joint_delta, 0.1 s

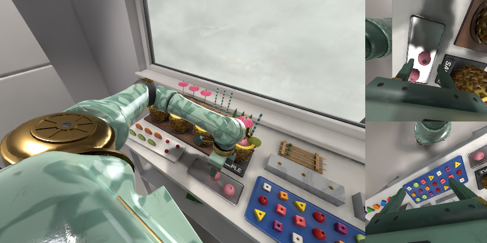R joints 108 45 -94 124 -114 108 -136, 375 -165 251, 0 1 -100, 0 100 1, 110. L joints 74 50 -90 119 100 -99 27, 386 203 70, 1 0 -100, 96 27 1, 60. Torso joints 366. Base. Head 52 42. Camera 108 65 569, 46 58 -68, 78 -62 0

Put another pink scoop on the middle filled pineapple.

L495495498502493503506500 E499500
